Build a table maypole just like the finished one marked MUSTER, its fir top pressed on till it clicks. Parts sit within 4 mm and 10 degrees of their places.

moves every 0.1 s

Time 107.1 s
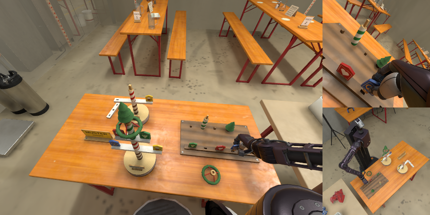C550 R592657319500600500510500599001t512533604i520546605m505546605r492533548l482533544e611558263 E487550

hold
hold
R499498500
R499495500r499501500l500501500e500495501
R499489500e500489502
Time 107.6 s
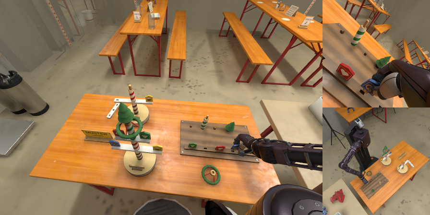C550 R592656319500600500510500599001t512533604i520546605m505546605r492535547l482535543e611559263 E487550

R499484500e499483502
R499478500e500479501
R499474500i498492497r500501499e500475499
R499470500e501473497
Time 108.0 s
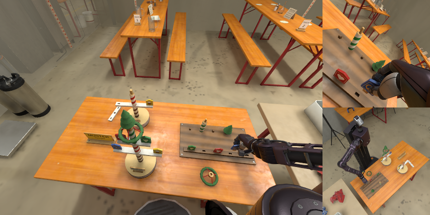C550 R592656319501600500510500599001t512533604i520546605m505546605r491535547l482535543e611559263 E487550

R499469500e501473496
R500471500e501473497
R499473500e500474500
R499473500e500474500
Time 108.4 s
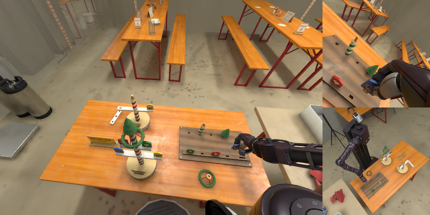C550 R592655319500600500510500599001t512533604i520546605m505546605r491536547l482535543e612559262 E487550

R499474500e500474501
R499474500e500475501
R499475500e500475501
R499475500e500476500
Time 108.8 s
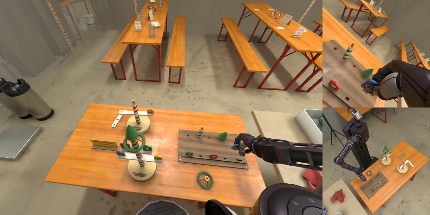C550 R592655319500600500510500599001t512533604i520546605m505546605r491536547l482535543e612559262 E487550

R499476500e500477501
R499477500e500477501
R499477500e500477501
R499477500e500478500
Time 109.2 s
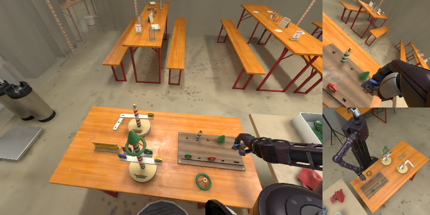C550 R592655319500600500510500599001t512533604i520546605m505546605r491536547l482535543e612558262 E487550

R499477501e500479500
R499479500e500479500
R499479500e500479501
R499479500e500479500
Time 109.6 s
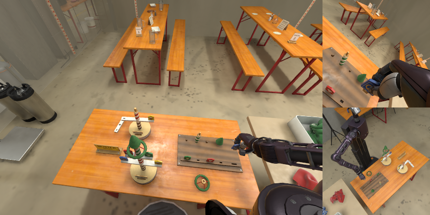C550 R592655319500600500510500599001t512533604i520546605m505546605r491536547l482535543e612558262 E487550

R499478500e500479500
R498480500e500480501
R498483500e499481503
R499487500e498484506
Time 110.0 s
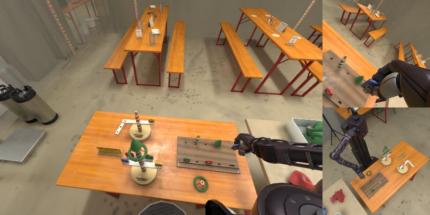C550 R592655319500600500510500599001t512533604i520546605m505546605r491536547l482535543e612558262 E487550

Ri498491496
hold
hold
hold
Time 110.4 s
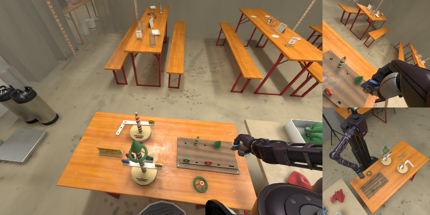C550 R592657319500600500510500599001t512532605i521545605m505546605r491536547l482535543e611558263 E487550

hold
B500501501
B503503507
B507508518
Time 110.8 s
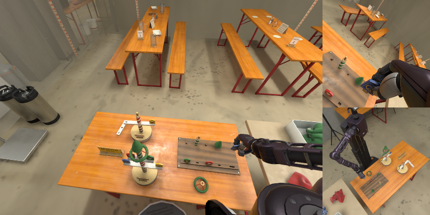C550 R592657319500600500510500599001t512532605i521545605m505546605r491536547l482535543e611558263 E487550

B512513531
B515518542
B519523553
B522528562
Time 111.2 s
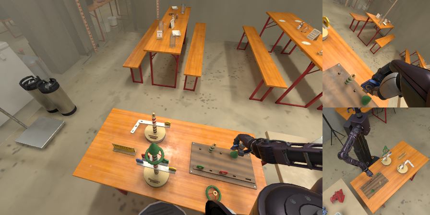C550 R591657319500600500510500599001t512532605i521545605m505546605r491536547l482535543e613558260 E487550

B525531569
B526533574
B528535579
B529537581
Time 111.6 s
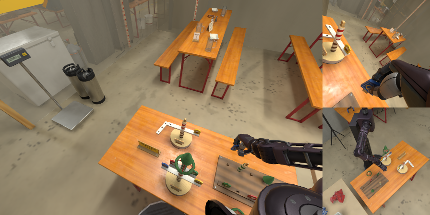C550 R592657319500600500510500599001t512532605i521545605m505546605r491536547l482535543e614558259 E487550

B529537582
B528536581
B527535578
B525532571
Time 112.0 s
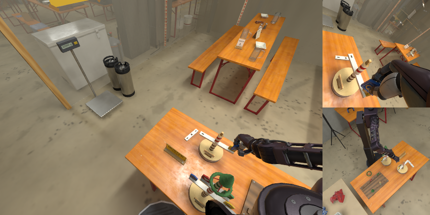C550 R592657319501600500510500599001t512532605i521545605m505546605r491536547l482535543e615558258 E487550

B523529565
B520525556
B517520546
B513516537
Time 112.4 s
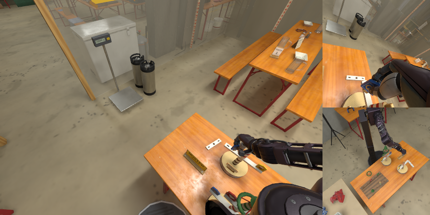C550 R592656319501600500510500599001t512532605i521545605m505546605r491536547l482535543e613558261 E487550

B508510524
B504505512
hold
hold
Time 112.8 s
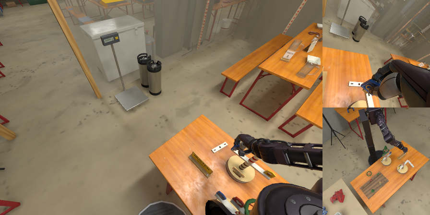C550 R592657319501600500510500599001t512532605i521545605m505546605r491536547l482535543e611558263 E487550

hold
hold
hold
hold
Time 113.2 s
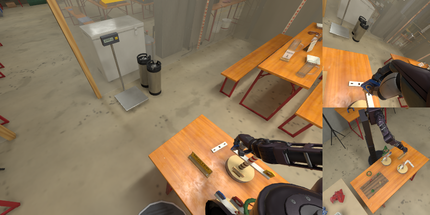C550 R592656319501600500510500599001t512532605i521545605m505546605r491536547l482535543e611558263 E487550

R499499500
hold
hold
hold
E496502
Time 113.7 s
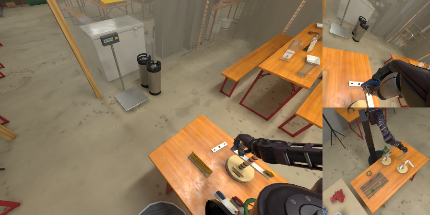C550 R592656319500600500510500599001t512532605i521545605m505546605r491536547l482535543e611558263 E487550

E477510
E446523
E413536
E390546
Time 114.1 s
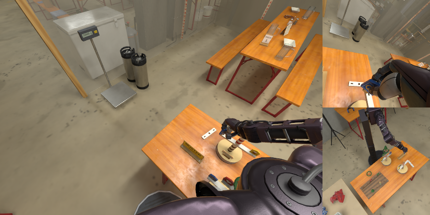C554 R576655334500600500493500600001t512532605i521545605m505546605r491536547l482535543e604556283 E477554

E386547
E404540
E437527
hold
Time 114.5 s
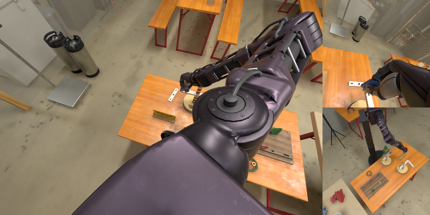C564 R527652360500600500453500588001t512532605i521545605m505546605r491536547l482535543e574554324 E453564

hold
hold
hold
hold
hold
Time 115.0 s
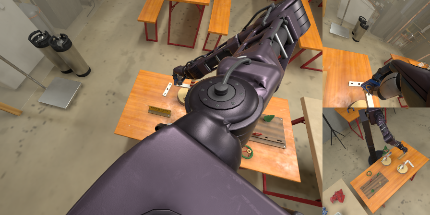C565 R521652361500600500449500586001t512532605i521545605m505546605r491536547l482535543e570553328 E450565

R499485500500505500500
R500470503501510500500
R503459510501515500500
R506462519501517500500
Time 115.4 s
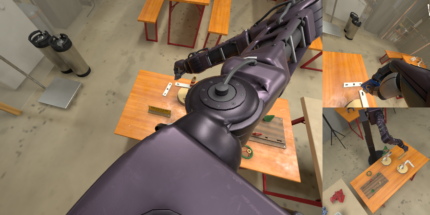C565 R522641364500600501462499593001t512532605i521545605m505546605r491536547l482535543e575550324 E450565

R509482531500519500500
R511508538500518500500
R510532535501519500500
R507544526501519500500
